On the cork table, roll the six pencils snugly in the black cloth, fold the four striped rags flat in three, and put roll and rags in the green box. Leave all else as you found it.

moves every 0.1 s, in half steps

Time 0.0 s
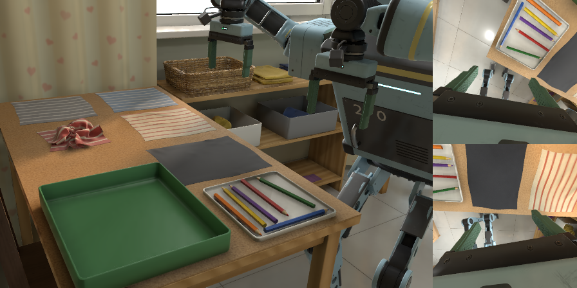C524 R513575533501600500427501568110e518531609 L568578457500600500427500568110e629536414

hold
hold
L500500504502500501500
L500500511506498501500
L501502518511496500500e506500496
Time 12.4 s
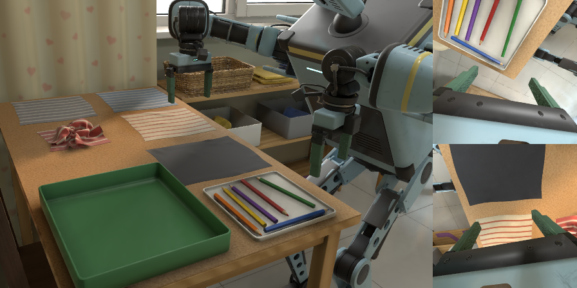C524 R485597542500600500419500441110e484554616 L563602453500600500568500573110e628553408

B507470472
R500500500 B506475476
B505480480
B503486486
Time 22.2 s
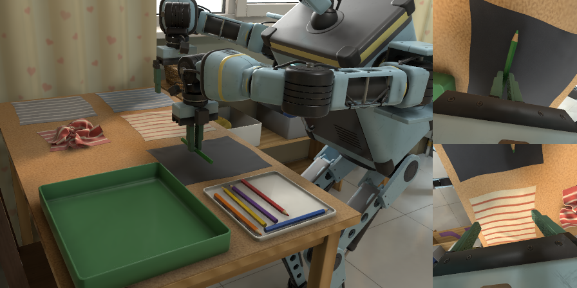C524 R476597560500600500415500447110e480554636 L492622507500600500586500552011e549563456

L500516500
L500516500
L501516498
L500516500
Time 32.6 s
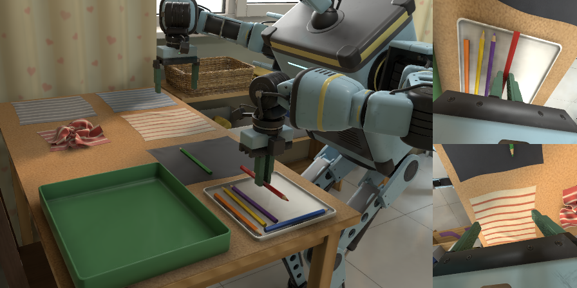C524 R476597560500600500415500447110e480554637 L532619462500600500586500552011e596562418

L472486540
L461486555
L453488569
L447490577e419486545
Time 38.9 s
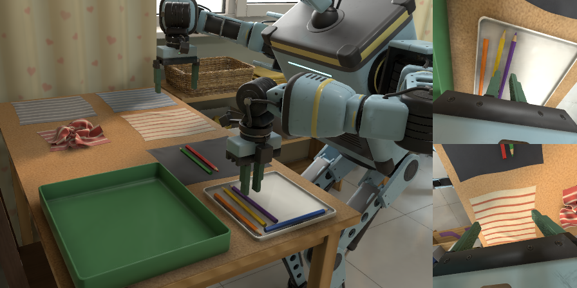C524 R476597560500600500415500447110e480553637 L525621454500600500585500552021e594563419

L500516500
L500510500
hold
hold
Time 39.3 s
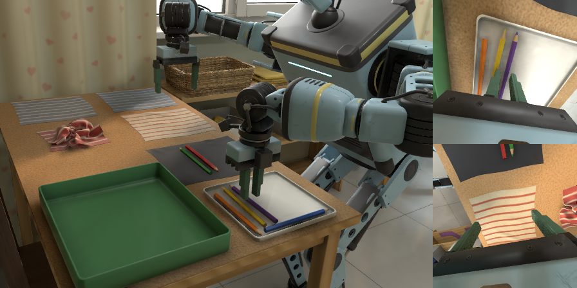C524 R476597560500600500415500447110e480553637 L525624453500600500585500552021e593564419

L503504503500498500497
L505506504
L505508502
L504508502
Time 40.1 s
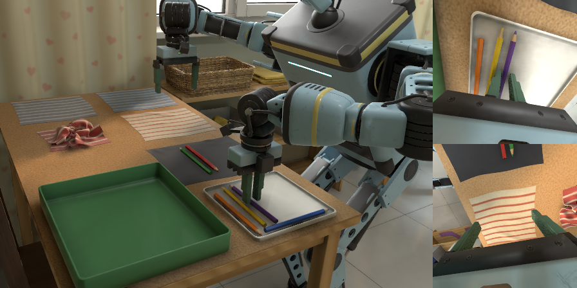C524 R476597560500600500415500447110e480553637 L526626454500600500585500553018e594566418

L500510500
L500508500
L500504500
L500502500
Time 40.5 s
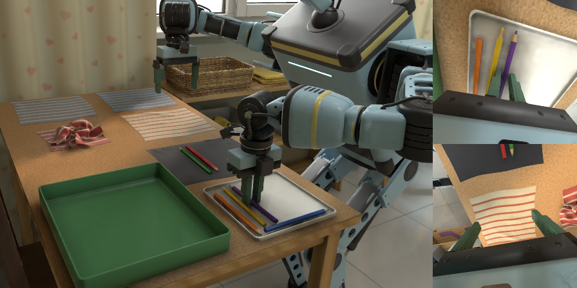C524 R476597560500600500415500447110e480553637 L526628454500600500585500553018e594567419

hold
hold
L500500500500500500497
L500500500500500500497
L500500500500500500497
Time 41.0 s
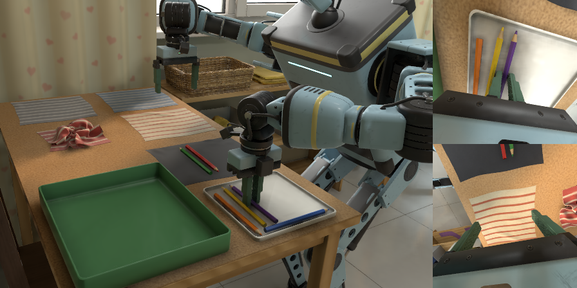C524 R476597560500600500415500447110e480553637 L526628454500600500585500553015e594567419

hold
L500500500500500500497
hold
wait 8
L500486500e497486501
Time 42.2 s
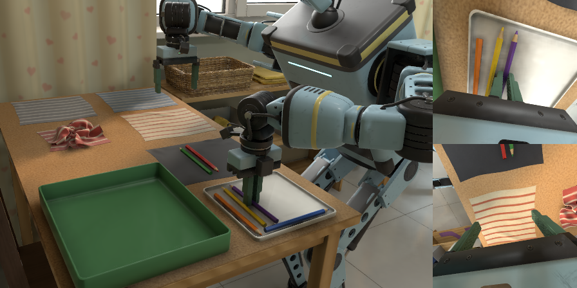C524 R476597560500600500415500447110e480553637 L526628454500600500585500553011e594567419

L500474500
L499470502
L500472500
L500476500
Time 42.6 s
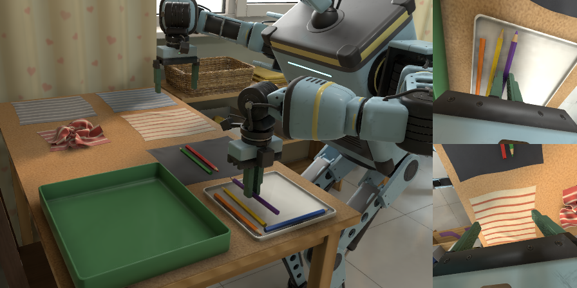C524 R476597560500600500415500447110e480553637 L526623454500600500585500553011e594563418

L499480502
L493484510
L485486524
L474486543
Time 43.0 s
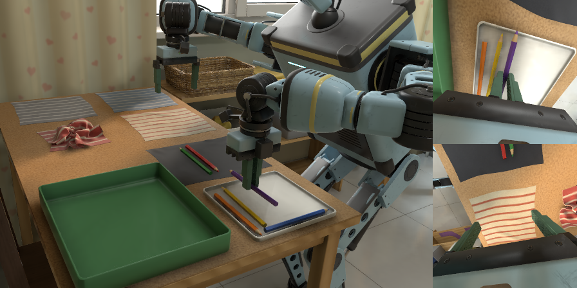C524 R476597560500600500415500447110e480553637 L525619456500600500585500553011e592562419

L465486561e440488528
L454488576e427486538
L451490583e421490546
L449492587e423492551
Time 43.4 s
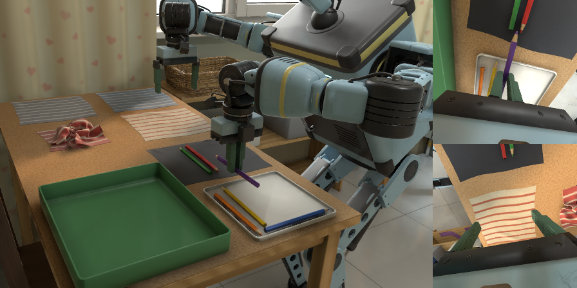C524 R476597560500600500415500447110e480554636 L515616472500600500585500553011e577560427

L450492585
L455496578
L461498570
L465502561
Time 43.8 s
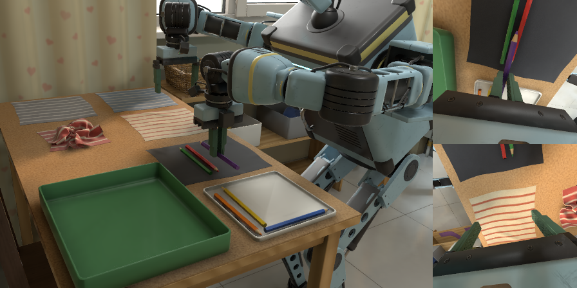C524 R476597560500600500415500447110e480553637 L506615487500600500585499553011e563559439

L466506557499502502500
L468510554
L469514552500502500500e465502546
L473518547e467504545
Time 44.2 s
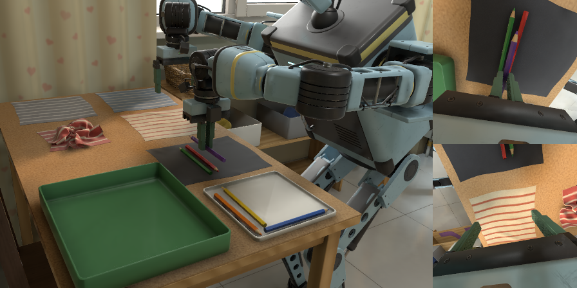C524 R476597560500600500415500447110e480554637 L498617501500600500585500552011e554560449

L477518542e475510537
L482516531e480508531
L489516521
L494514508
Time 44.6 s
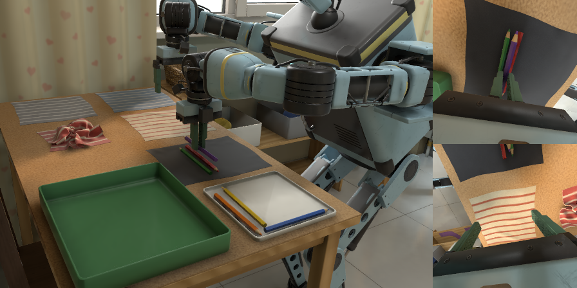C524 R476597560500600500415500447110e480554637 L494621508500600500585500552011e550562456

L499514502
L500510500
L500510500
L500510500
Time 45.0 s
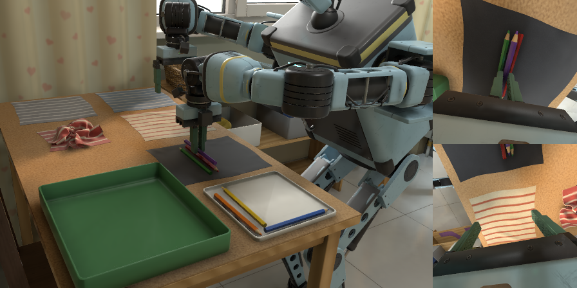C524 R476597560500600500415500447110e480554637 L494623509500600500585500552011e550563456

L500510500
L500508500
L500508500
hold
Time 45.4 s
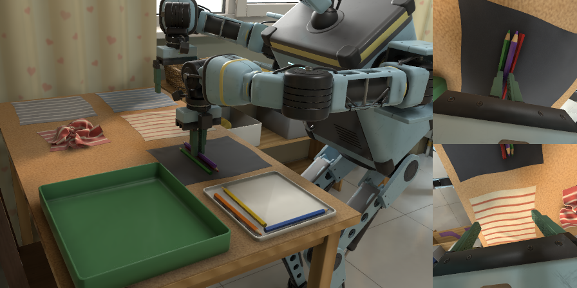C524 R476597560500600500415500447110e480554637 L494625509500600500585500552011e550565456

hold
hold
L500502500
L500504500
L500506500
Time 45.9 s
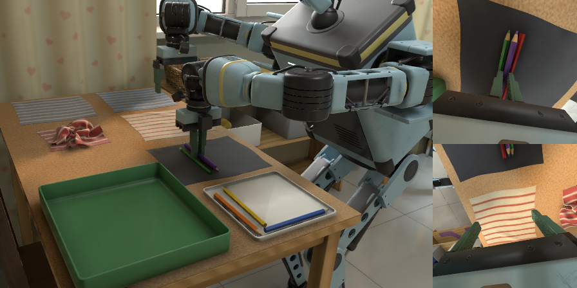C524 R476597560500600500415500447110e480554637 L494626509500600500585500552011e550565456

L500506500
hold
L500502500
hold
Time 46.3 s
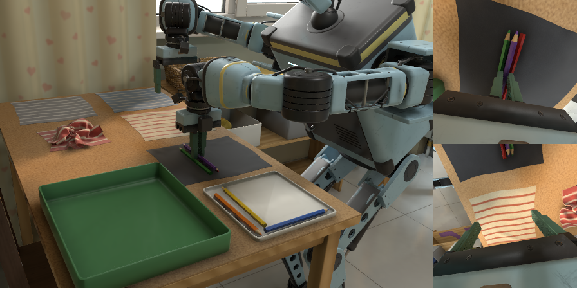C524 R476597560500600500415500447110e480554637 L494627509500600500585500552011e549566456

hold
L500500500500502500505
hold
L500500500500500500500
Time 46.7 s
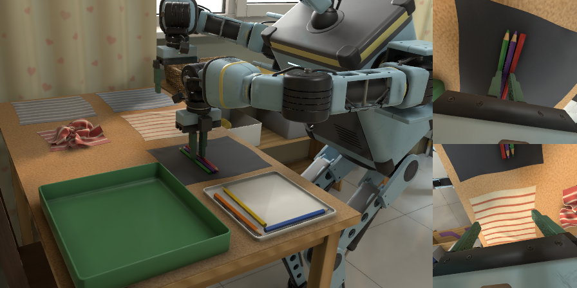C524 R476597560500600500415500447110e480554637 L494627509500600500586500551016e549566456

hold
hold
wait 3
L499484497
L499470497
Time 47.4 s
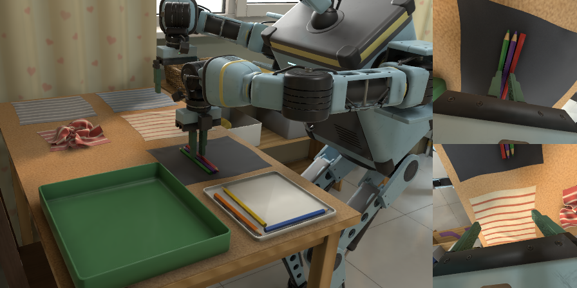C524 R476597560500600500415500447110e480554637 L494626508500600500586500551016e550565456

L500466500
L502472501
L504478491
L510482478
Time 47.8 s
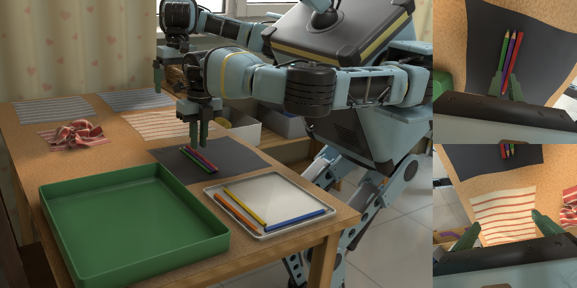C524 R476597560500600500415500447110e480554637 L495619507500600500586500552016e550562455

L518484460e525484463
L525484443500500500503
L530486430
L534486421
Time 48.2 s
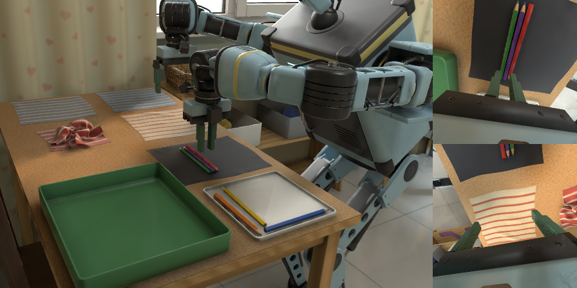C524 R476597560500600500415500447110e480554637 L500615494500600500586500552019e557560445

L538488418
L539492416e557490444
L536496422
L532496427
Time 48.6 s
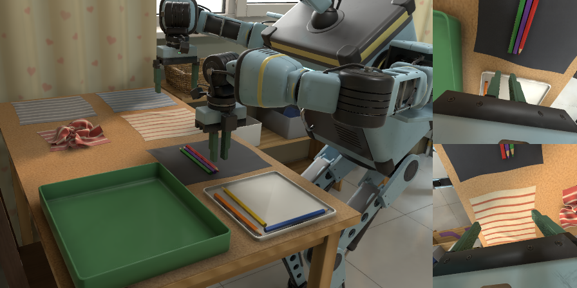C524 R476597560500600500415500447110e480554637 L509614477500600500586500551019e569558433

L532502431
L531508435
L531514433501502498500
L531516433501504498500
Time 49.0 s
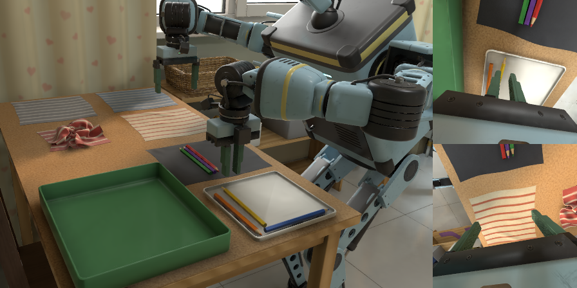C524 R476597560500600500415500447110e480554637 L515616462500600500586500551019e580560425

L529520438500504500500e549508473
L525522448e545504478
L519520460500502500500
L512518473
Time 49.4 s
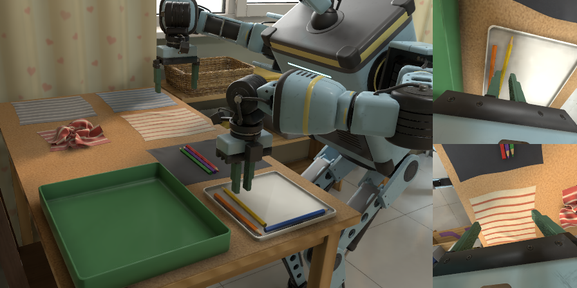C524 R476597560500600500415500447110e480554637 L520619452500600501587500549019e590562420

L506518487
L502516496
L500516500
L500514500
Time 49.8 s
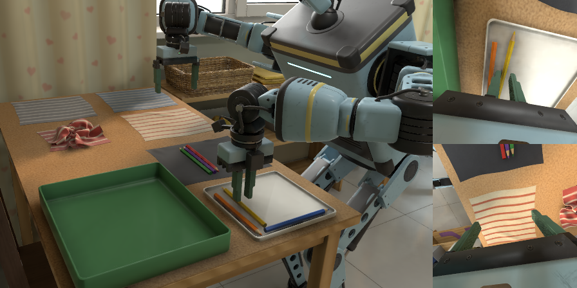C524 R476597560500600500415500447110e480554637 L521624451500600501587500549019e591564420

L500512500
L500514500
L500514500
L500512500
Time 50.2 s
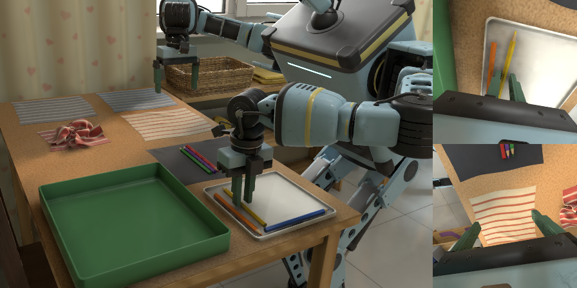C524 R476597560500600500415500447110e480554637 L521626451500600500587500549019e591566420

L499512502
L500512500
hold
hold
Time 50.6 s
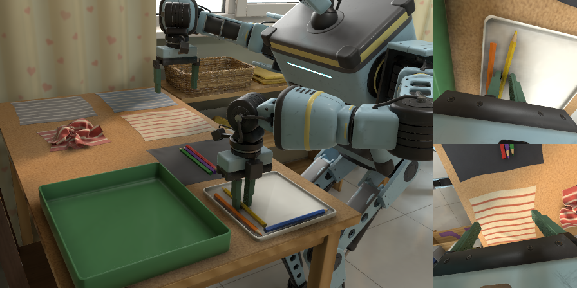C524 R476597560500600500415500447110e480554636 L521628451500600500587500549019e591567420

hold
L500500500500500500497
hold
L500500500500500500497
L500500500500500500497
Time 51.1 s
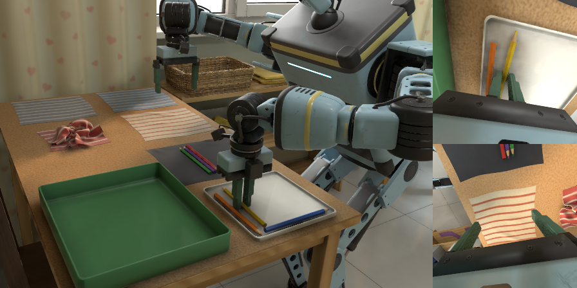C524 R476597560500600500415500447110e480554636 L521628451500600500587500549013e591567420

hold
L500500500500500500497
hold
L500500500500500500497
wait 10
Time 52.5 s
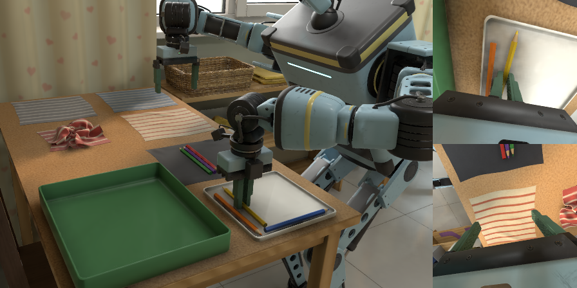C524 R476597560500600500415500447110e480554637 L521628451500600500587500549011e591567420

L500488500
L500474500
L500470500
L499472502
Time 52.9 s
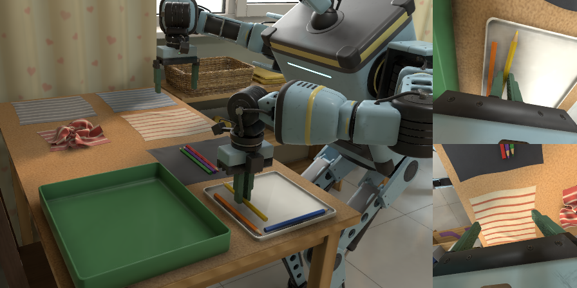C524 R476597560500600500415500447110e480554636 L521625451500600500587500549011e591565420

L500476500
L499478502
L494480513e489482506
L486482527
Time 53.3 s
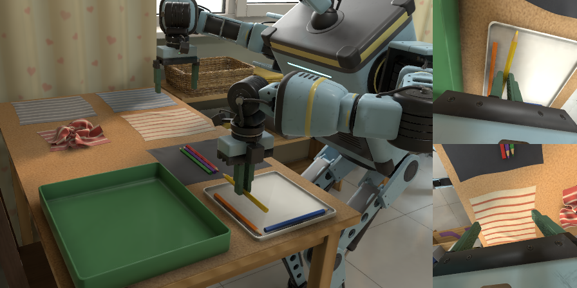C524 R476597560500600500415500447110e480554637 L520619452500600501587500549011e590562420

L478484545
L468486563
L461486579
L457486588e431488542
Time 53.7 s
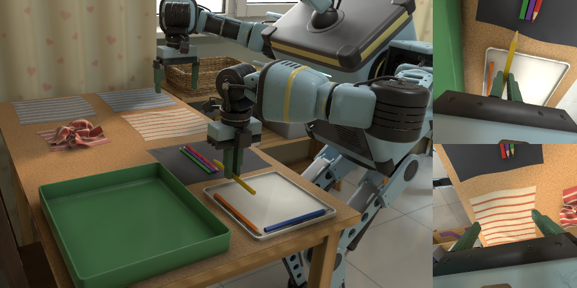C524 R476597560500600500415500447110e480553637 L514616465500600500587500549011e580561425

L456488592e425486552
L456490590
L460494583
L464496574
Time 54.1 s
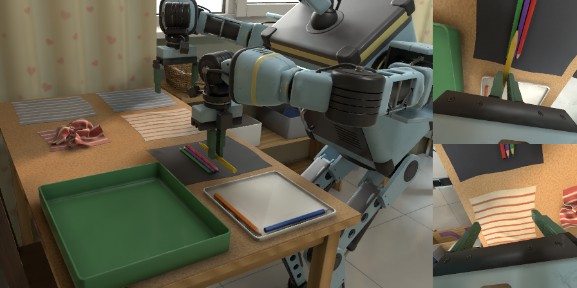C524 R476597560500600500415500447110e480554636 L504614484500600500587500549011e565559437

L469502565
L472506560
L473510556499498502500e462496547
L474514554
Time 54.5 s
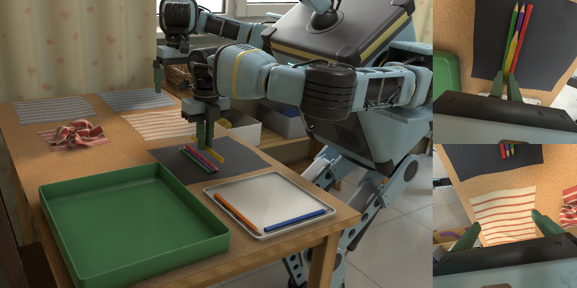C524 R476597560500600500415500447110e480554636 L499614496500600501587499549011e556559447

L477516549500498500500
L479520543500496500500
L484518532
L491516520
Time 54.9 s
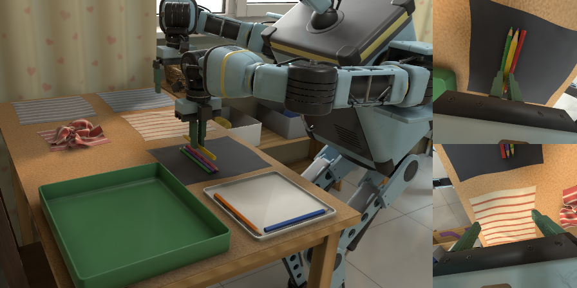C524 R476597560500600500415500447110e480554636 L494618506500600500586500551011e550561455

L496514509
L499514502
L500514500
L500514500
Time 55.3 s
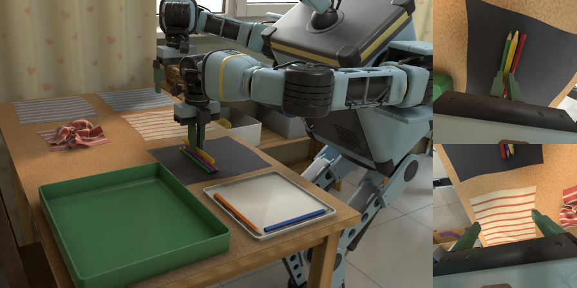C524 R476597560500600500415500447110e480554637 L493622508500600500586500551011e550563456

L500514500
L500514500
hold
hold
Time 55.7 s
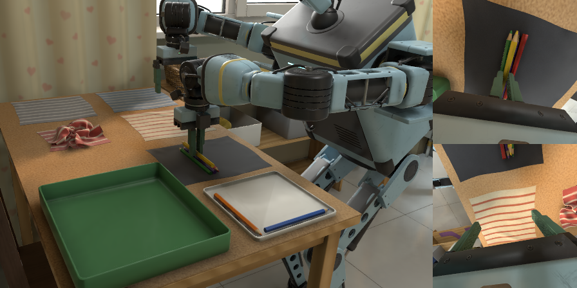C524 R476597560500600500415500447110e480554637 L493624508500600500586500551011e549565456

hold
L500502500
L500506500
L500508500
L500508500
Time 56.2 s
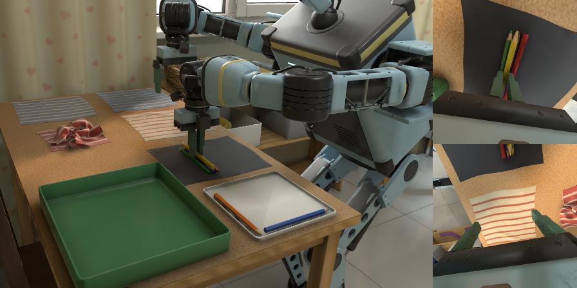C524 R476597560500600500415500447110e480554637 L493625508500600500586500551011e549565456

L500506500
L500506500
hold
hold
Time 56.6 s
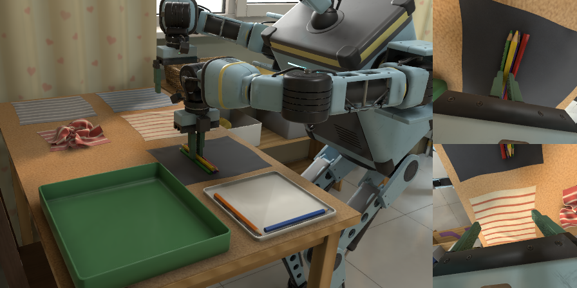C524 R476597560500600500415500447110e480554637 L493627508500600500586500551011e549566456

hold
L500500500500500500505
hold
hold
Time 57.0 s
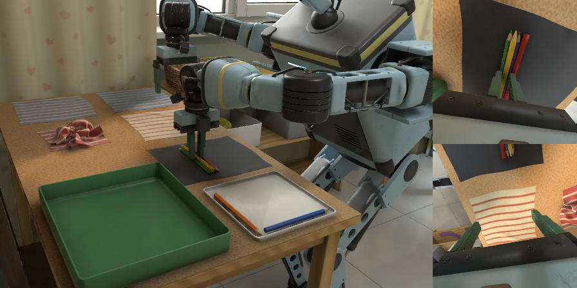C524 R476597560500600500415500447110e480554637 L493627508500600500586500551016e549566456

hold
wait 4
L500482500
L500464500
L500460500e503472497
